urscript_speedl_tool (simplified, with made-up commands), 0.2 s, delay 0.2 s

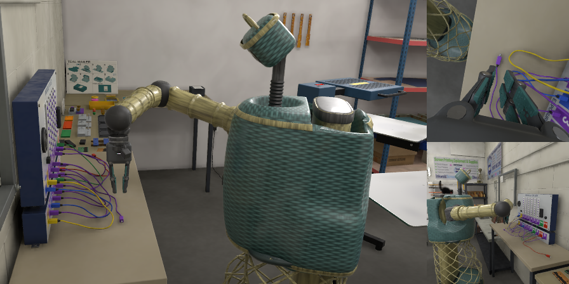R -285 583 1320, 3 99 -13, -97 0 -23, 20. Base. Camera 694, 2 30 95, 100 -5 0

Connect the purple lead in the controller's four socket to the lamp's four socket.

speedl(in_tool([-0.010, -0.002, 0.077, 0.00, 0.00, 0.00]), a=5)
rq_move(210)
set_base([0.000, 0.000, 0.00])
